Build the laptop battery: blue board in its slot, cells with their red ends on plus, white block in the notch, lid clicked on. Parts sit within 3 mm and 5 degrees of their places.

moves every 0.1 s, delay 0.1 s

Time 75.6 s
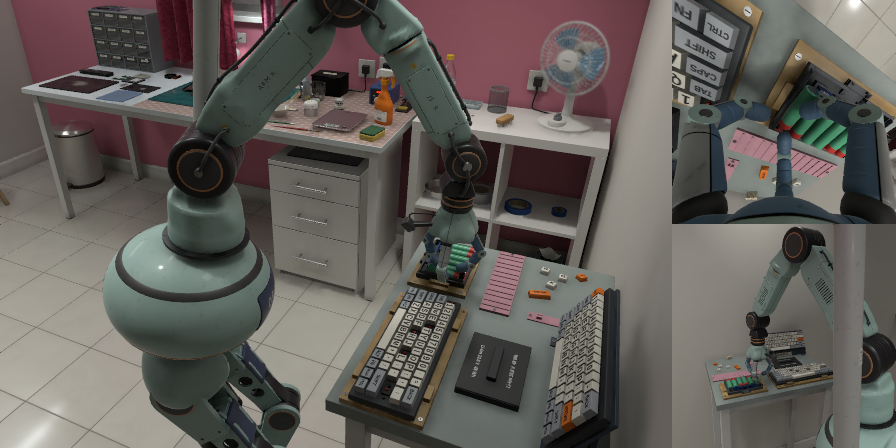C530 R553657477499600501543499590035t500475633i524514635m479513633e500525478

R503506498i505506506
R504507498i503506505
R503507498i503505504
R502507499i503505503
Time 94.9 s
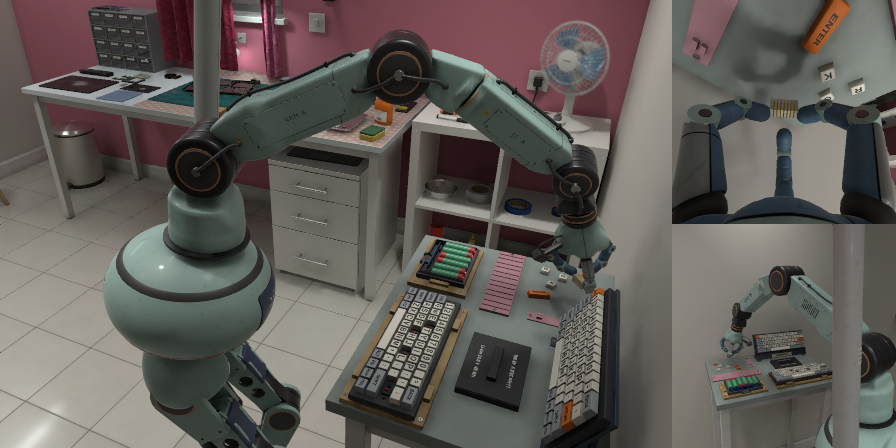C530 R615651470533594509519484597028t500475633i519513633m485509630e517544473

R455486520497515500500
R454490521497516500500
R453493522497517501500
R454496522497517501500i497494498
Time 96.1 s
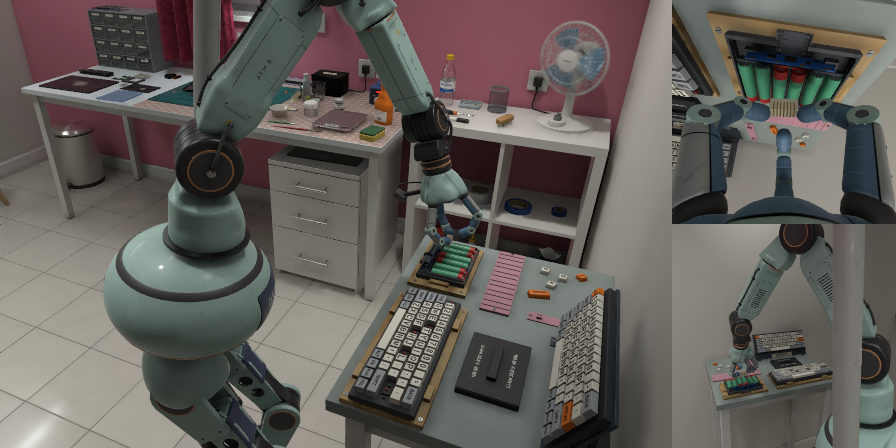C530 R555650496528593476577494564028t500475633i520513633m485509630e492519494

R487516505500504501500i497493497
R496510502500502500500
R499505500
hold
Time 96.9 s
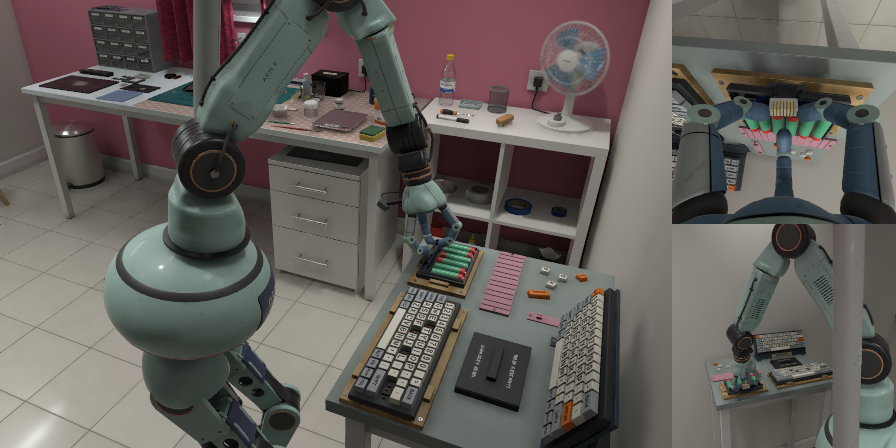C530 R549657499527592473579495562029t500475633i521512633m485509630e495522498

R499503501
R501502501
R501501501501500499500
R501501500504500498500
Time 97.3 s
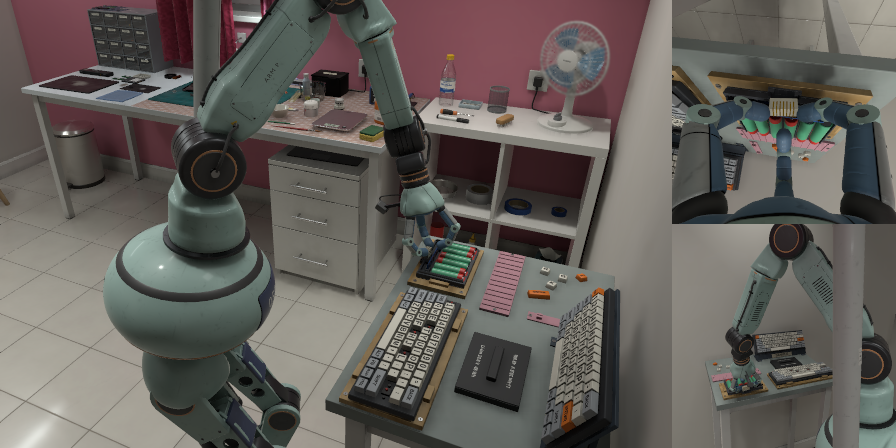C530 R549658499528592472578495562029t500474633i521512633m485509630e495523498

R500502499507500497500
R500503498508500496500
R499503498507500496500
R499504499505500498500
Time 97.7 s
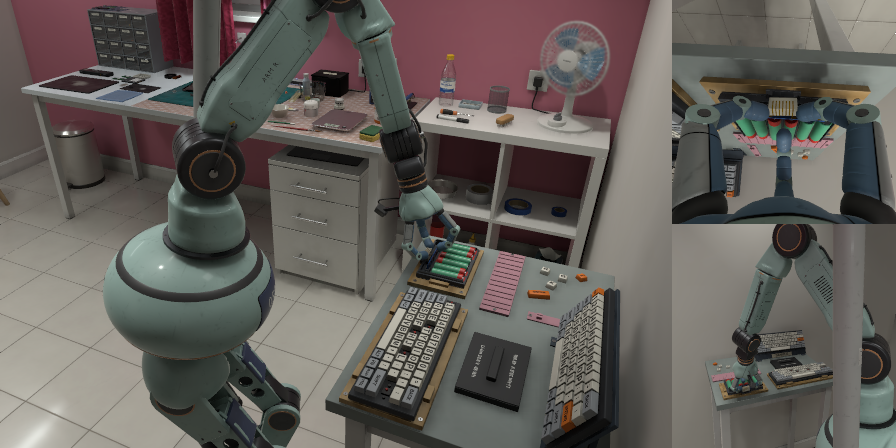C530 R549659498533593482578484561029t500474633i521511633m485509630e495521495

R499504500
hold
hold
hold
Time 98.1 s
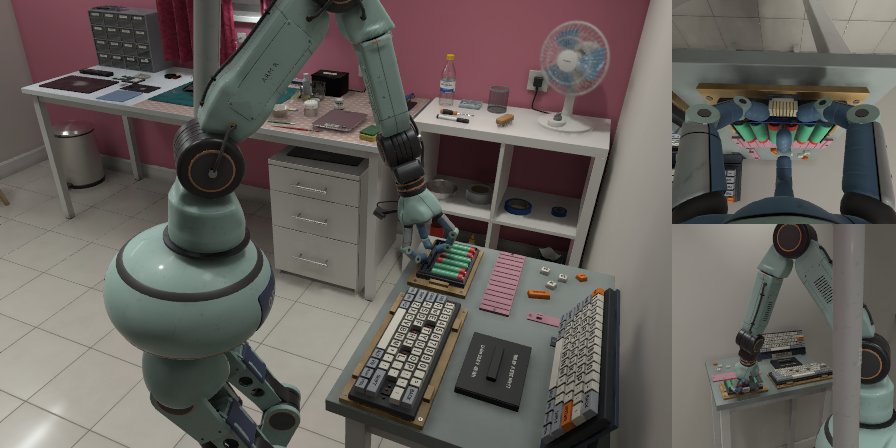C530 R549660499533593484578483561029t500474633i521512633m485509630e495522495

Rt500502499i498497499
Rt500499500i500499500
Rt500498500i502501500m498501500
Rt500495500i504502500m496502500
Rt500495500i506503500m492504501
Rm493504502
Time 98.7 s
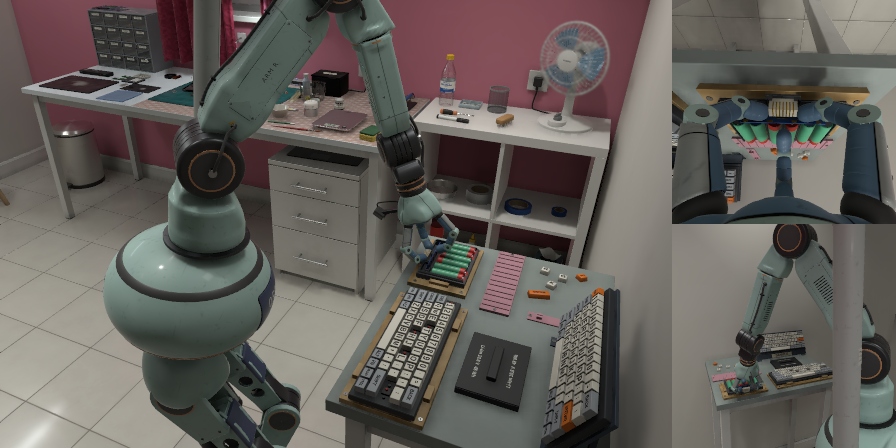C530 R549660499533593484578483561034t500471633i522513633m482510630e495522495

Rt500499500i505502500m494504502
Rt500502500i502501500
Rt500501500i497499499m501500500
Rt500502500i494497498m504498498
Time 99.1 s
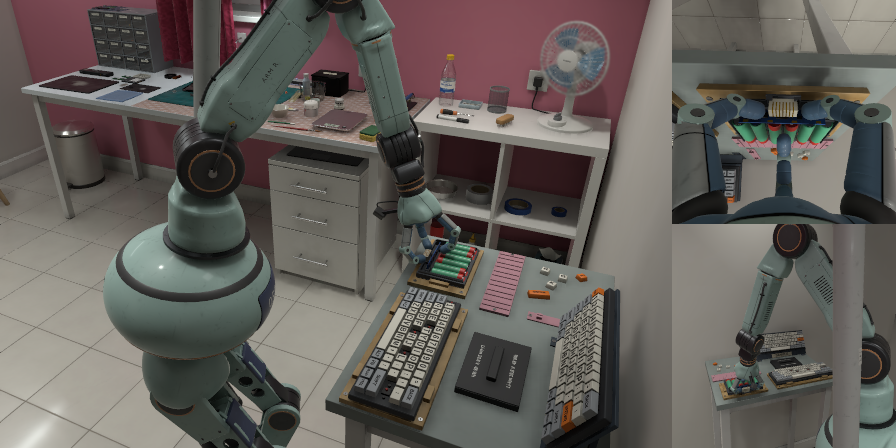C530 R549660499533593484578483561043t500470633i526515632m476514632e495522495

Rt500502499
Rt500501500i501501501m498501501
R500499500m496502502
R499496501
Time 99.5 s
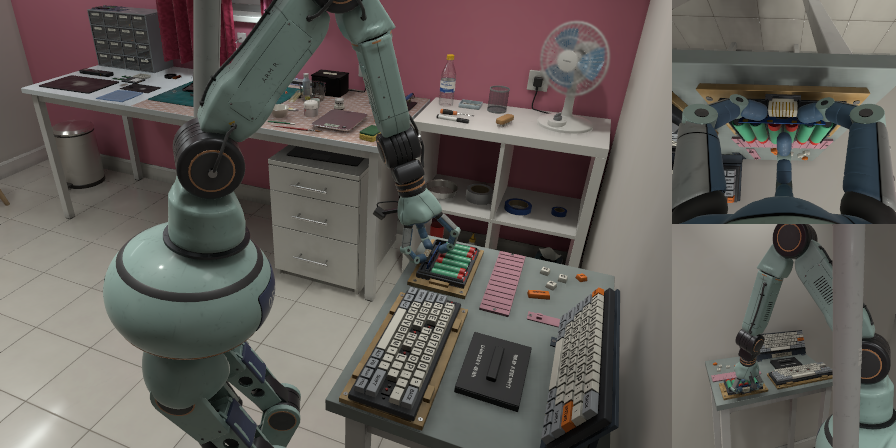C530 R549660499533593484578483561037t500471632i522513631m478513631e495522495

R497493501
R496490501
R498491495500501500500i501500500
R501494483500504501500
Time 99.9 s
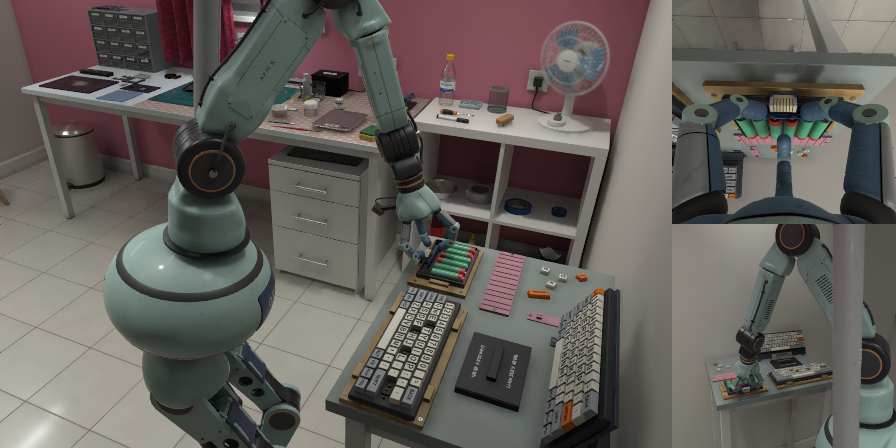C530 R548656499533593484578483560041t500471633i525514632m475514633e492519494

R505496469501509503500
R508497457503513504500
R510498451504517505500
R511499448504521506500
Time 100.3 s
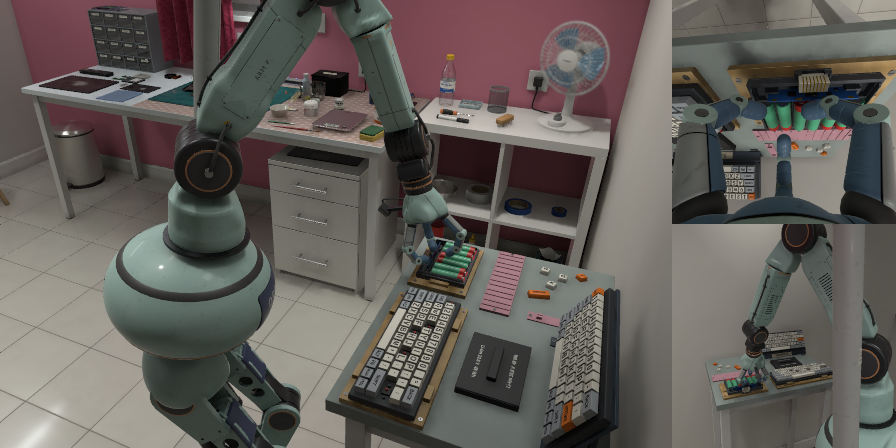C530 R550655483526595482587485547042t500471633i525514633m475514633e493519485

R510500448505523506500
R510499447506524506500
R511499447507525506500
R511500447508525505500
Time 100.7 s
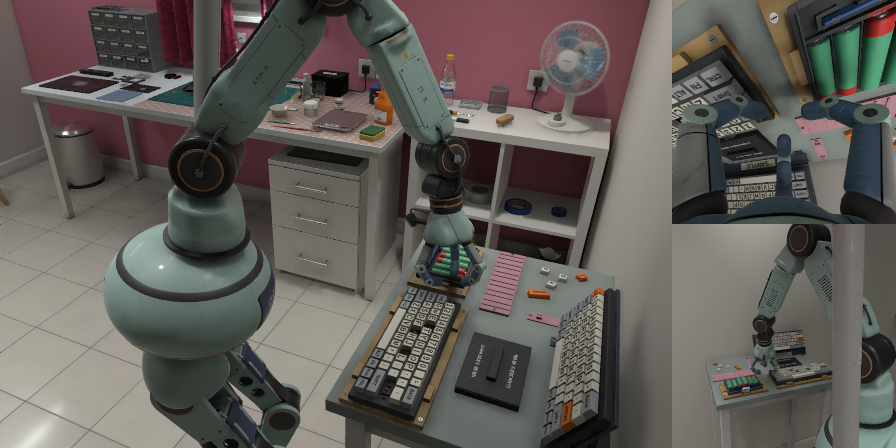C530 R555654460511598484599491513042t500471633i525514633m475514633e498523474

R511501447507524503500
R511501447507523503500
R510501448507521502500
R510501448506519501500
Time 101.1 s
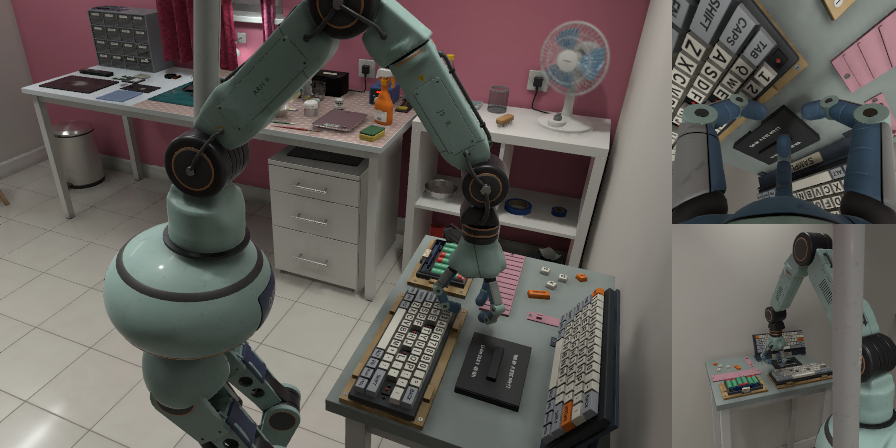C530 R559655437501600494597497476042t500471633i525514633m475514633e503530460

R509502454504515501500
R507503464502510500500
R505503477501505500500
R502502491
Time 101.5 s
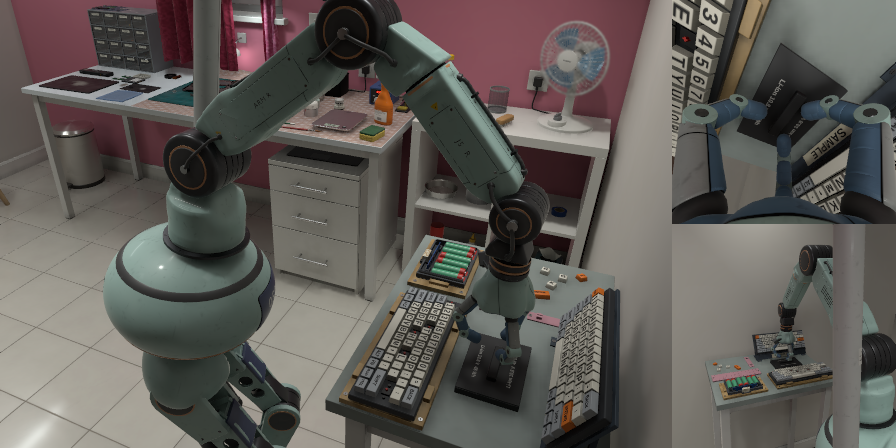C530 R563656419500600500590500457042t500471633i525514633m475514633e505536450

R500501498
hold
hold
R503509500t500506500i496498500m504497500
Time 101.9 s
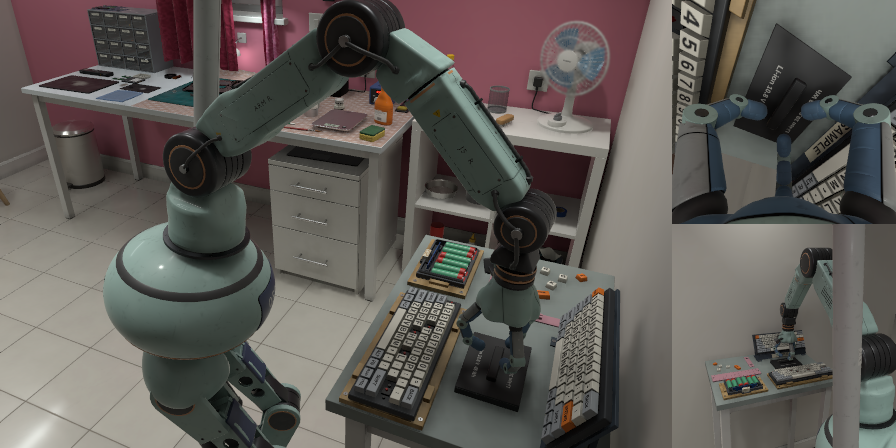C530 R563656418500600500590500457042t500471633i525514633m475514633e506537450

R505517499499500499500
R504517499i496498500m504498500
R501511500t500500499i498499499m502499499
Rt500502498i495497497m505498497
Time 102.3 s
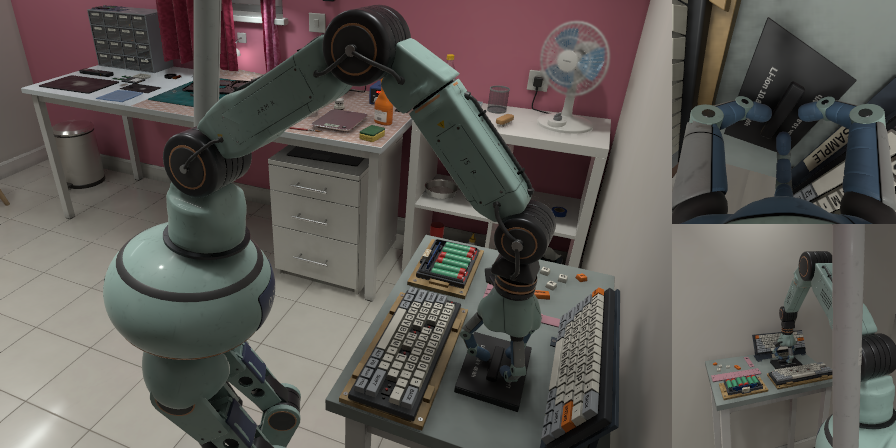C530 R565662417500600499590499457032t500477633i522512632m479512633e508541449

Rt500499499i499499499m502499499
R500500500t500502499i496498498m505498498
Rt500498501i502501502m498501502
Rt500501500i498499500m501499500
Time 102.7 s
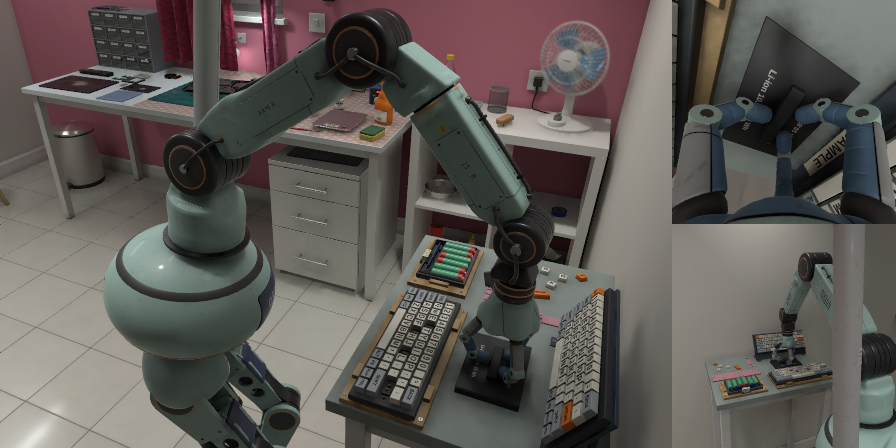C530 R564663417500600499590499457028t500477632i519511631m482511631e508541449

Rt500504501i498499502m502498502
Ri497498501m503498501
Rt500504501i497498501m503498501
Rt500499500i496498500m504498500
Rt500501499i498499499m502499499
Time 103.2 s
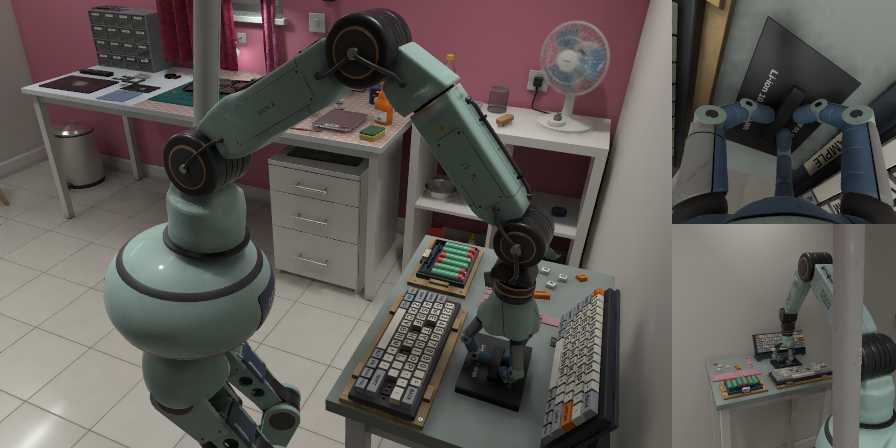C530 R564663417501600499590499457022t500479633i515509633m485509633e508541449

R500501500t500504497i496497496m505497496
Rt500507496i494496495m507495494
R500499501i494495495
R500490503t500507497i494495496m506494496
R499481508i494495496m506495496
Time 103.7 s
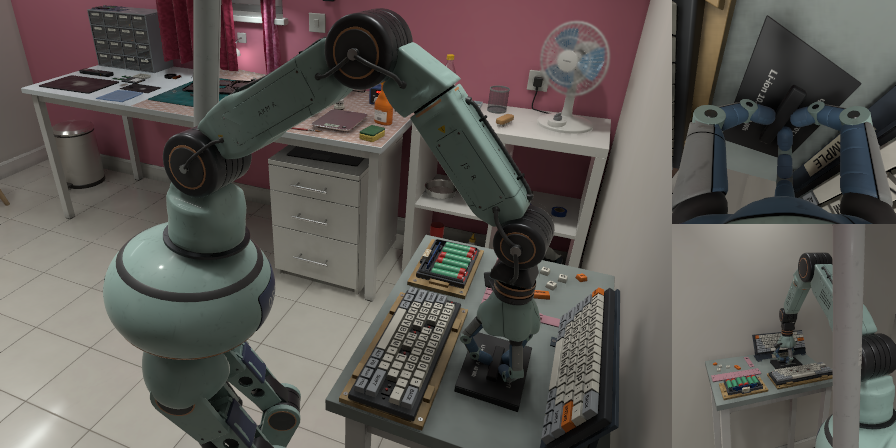C530 R564662418500600499590499457017t500481631i513509631m488509631e508540450

R498479523
R497481539
R497485548
R496490552
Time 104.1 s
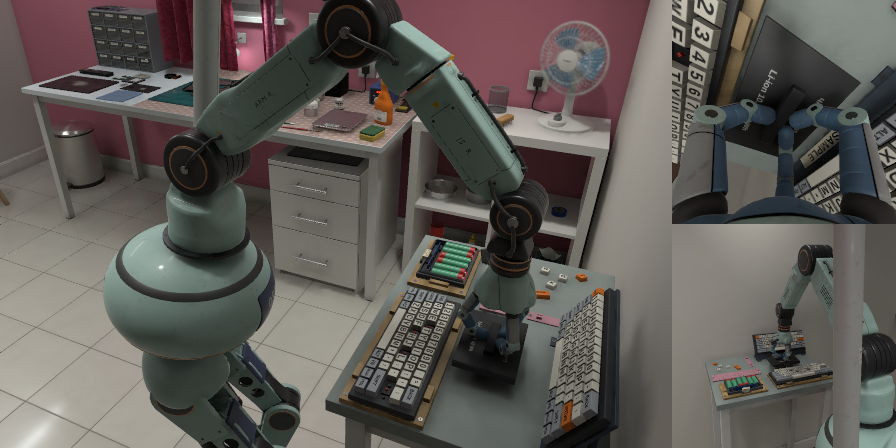C530 R563654430501600499590499457015t500481632i511509630m490509631e504531459

R496494552i497495497m503494496
R496495552
R496496553
R496497553
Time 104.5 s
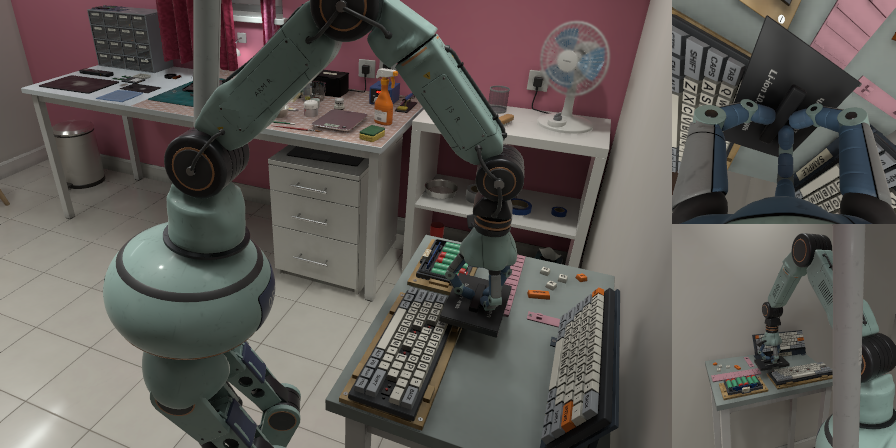C530 R562651453501600499590499457015t500481632i511509630m490509631e501526470

R496499553
R496500553
R496502553t500507496i498494498
R496503550
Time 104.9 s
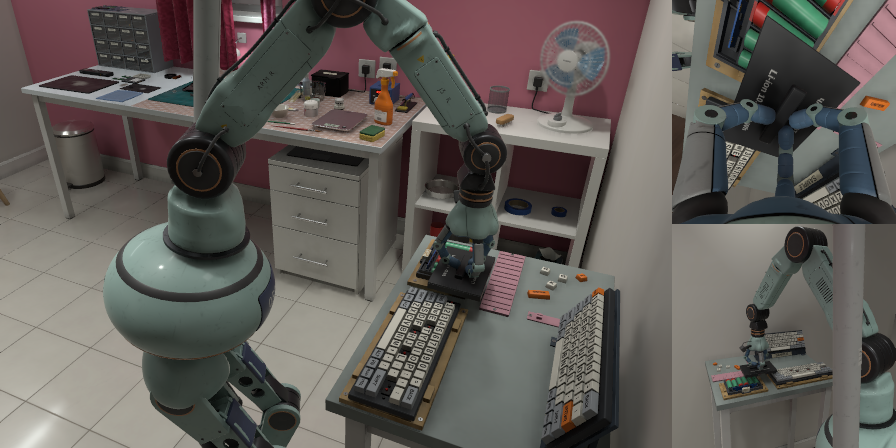C530 R560651476501600499590499457015t500481632i511509630m490509631e500524480

R497504540
R498504530m502493497
R499504517
R499504508501500500500
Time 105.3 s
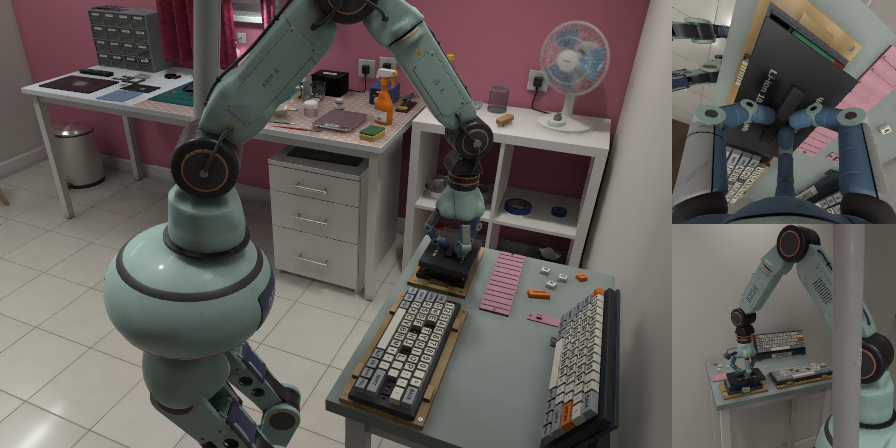C530 R558652493500600499590499457015t500481632i511509631m490509631e500525486

Ri496495496m504495496
hold
hold
R501502499500500498500
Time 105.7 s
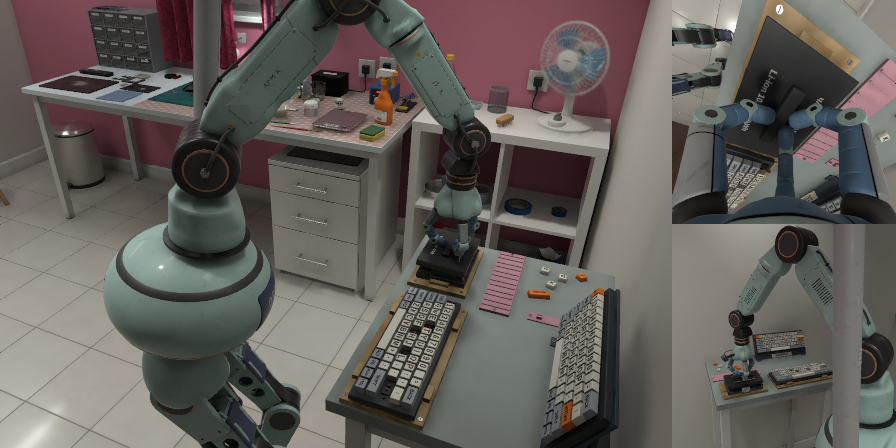C530 R558653494500600500590500457015t500481632i510509630m490509631e501525486

R501504499500499496500
R500505500500499497500
R500505500
R500504500
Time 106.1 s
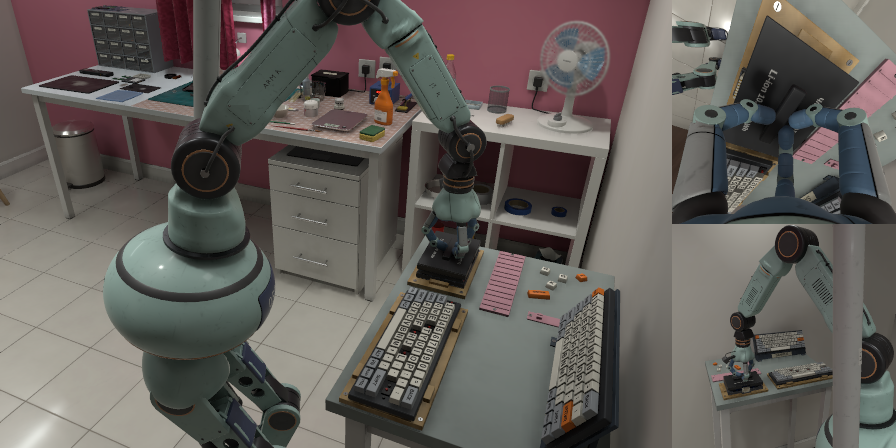C530 R558655494504600500591496458015t500481632i510509630m490509631e501525486

R500503500
R500503500
R500503500
hold
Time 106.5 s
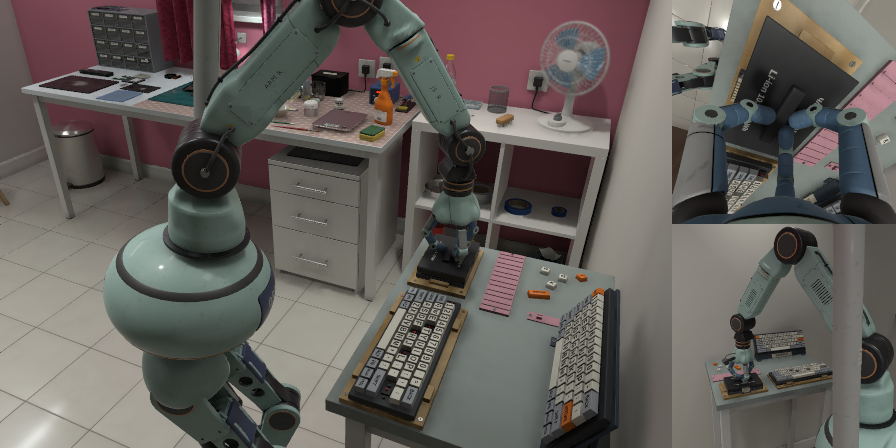C530 R559657494504600500591496458015t500481632i510509630m490509631e502526486

hold
hold
R500503500
R500506500
R500508500
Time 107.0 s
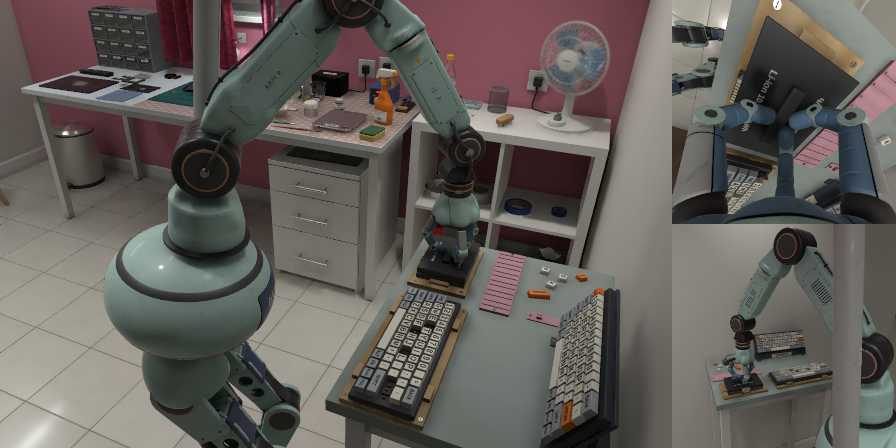C530 R559657494504600500591496458014t500481631i510509629m490509630e502526486

R500510500t500506498i498495498
R500511500
R501512500
hold
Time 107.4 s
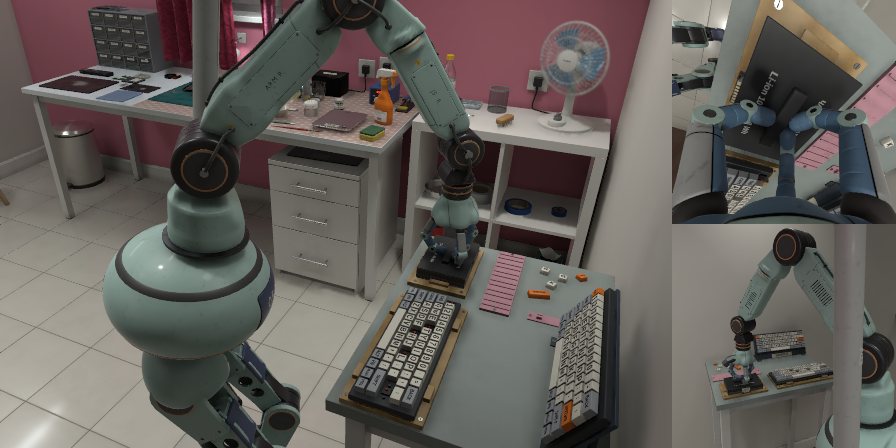C530 R558659494504600500591496458014t500482629i509510629m492510629e503527486

hold
R501506499
R501501499
R501498499499500499500
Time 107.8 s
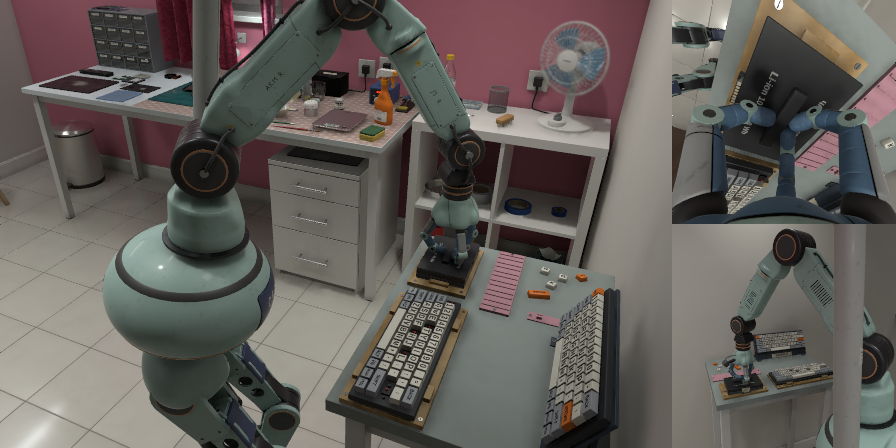C530 R558658494504600500591497458013t500481630i509510629m492510629e503527486

R501496500
R501496500
R501496500
R500497500
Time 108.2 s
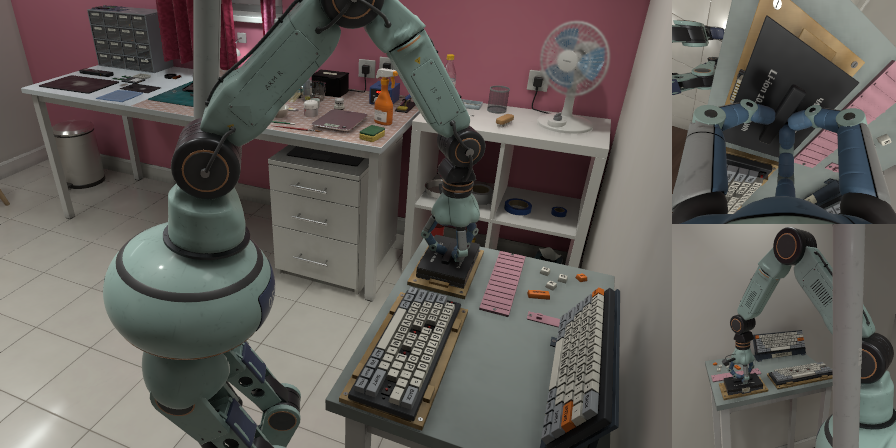C530 R559657494504600499591496458013t500480633i509508630m492508630e502526486

Rt500508496m502496498
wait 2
R500499500t500504498i499498499m501498499
Rt500499500i500500499m500500499
Rt500498500i502501500m498501500
R501498499t500496499i504502500m496502500
R500493499t500491499i511505501m488506501
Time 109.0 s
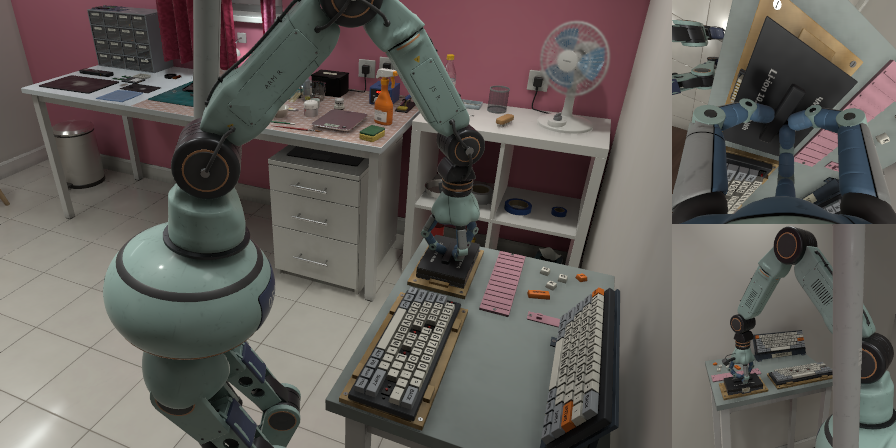C530 R559657494505600499591495458015t500479633i510509630m491509630e501526486

R500486500t500484502i516507503m483507503
R499476500501500496500t500490501i515506503m485506503
R499467500501500492500t500496501i510504503m490503503
R497461500501500486500
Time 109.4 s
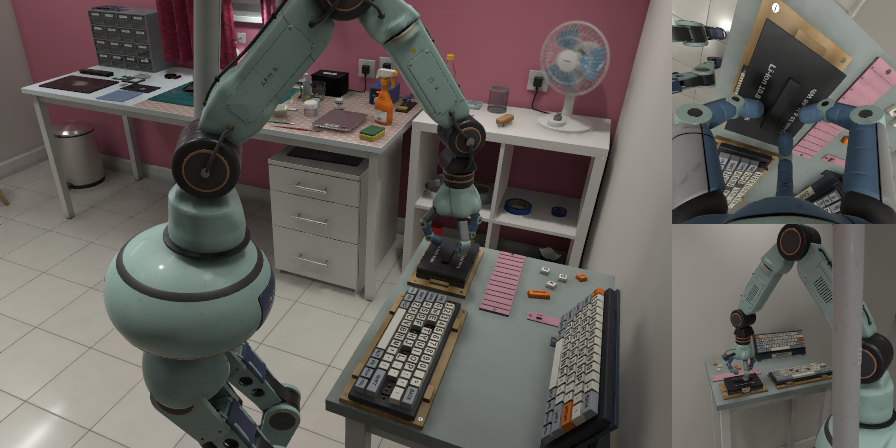C530 R559648493509600500590492458046t500465634i525515632m475516632e494519485

R497457500502500481500t500502500m497501501
R497458500502500480500
R498462499502500483500i501500500m499500500
R499468500501500487500
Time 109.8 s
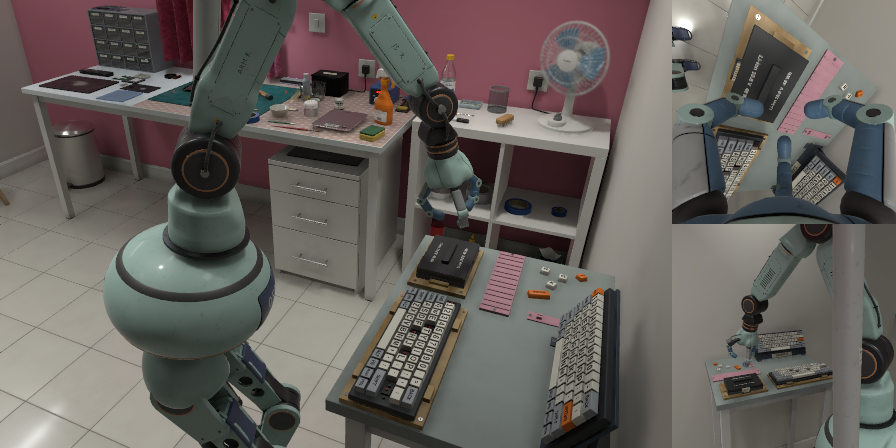C530 R558630493535594503585469457049t500467634i528517634m472517634e473508483

R500478500500500492500
R500489500
hold
hold
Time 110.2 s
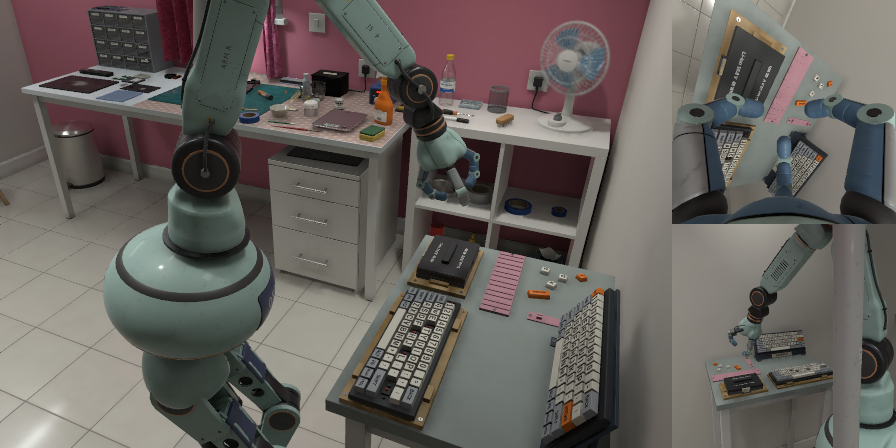C530 R558621493545589503581461457049t500468634i528517634m472516634e467506482

hold
hold
hold
hold
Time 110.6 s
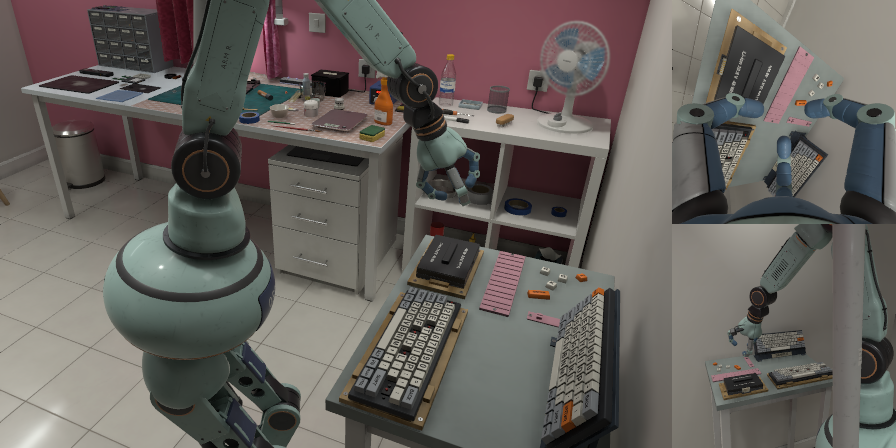C530 R558622493544590503582461457049t500468634i528517634m472516634e467506482

hold
hold
hold
hold
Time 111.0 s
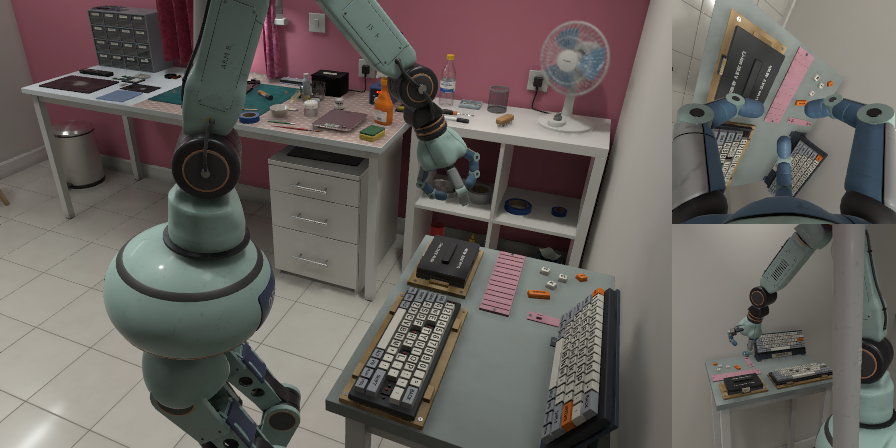C530 R559622493544590503582461457049t500468634i528517634m472516634e467506482

done
